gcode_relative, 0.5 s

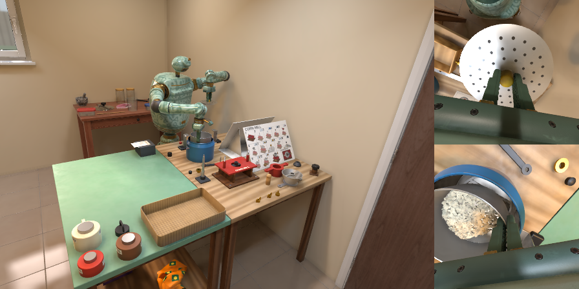R 561 -402 160, -1 0 -100, 28 -96 0, 4. L 331 119 303, 0 0 -100, 20 98 0, 21. Base. Camera 1362 -1714 782, -41 82 -39, 88 47 6

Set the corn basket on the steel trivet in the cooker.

T1 G91 G1 X-0.4 Y2.0 Z-58.6 A0.0 B0.0 C0.0 S0.3
T2 G91 G1 X0.0 Y0.0 Z0.0 A0.0 B0.0 C0.0 S0.0
